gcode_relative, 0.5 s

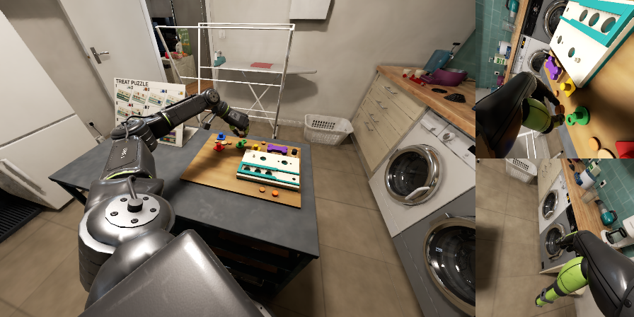R 385 -304 345, 0 0 -100, 100 0 0, 96, tips 15 -12 123, 21 106 124, 4 106 125, -13 107 122, -28 104 102. L 537 490 91, 40 15 -90, -42 91 -3, 8, tips 14 -28 124, 16 -58 126, 7 -44 66, -10 -41 59, -22 -41 54. Base. Head 45 42. Camera 80 61 507, 53 52 -67, 71 -71 0

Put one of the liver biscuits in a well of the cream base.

T1 G91 G1 X-0.4 Y-0.4 Z0.0
T2 G91 G1 X-8.9 Y-110.4 Z-3.3 A-0.1 B0.1 C15.9 S0.0
T2 M100 (thumb) -1.0 -1.1 -0.2
T2 M100 (index) 0.1 1.3 0.0
T2 M100 (middle) 0.0 -1.0 -1.0
T2 M100 (ring) 0.1 -0.9 -1.5
T2 M100 (little) -0.4 0.2 -1.9
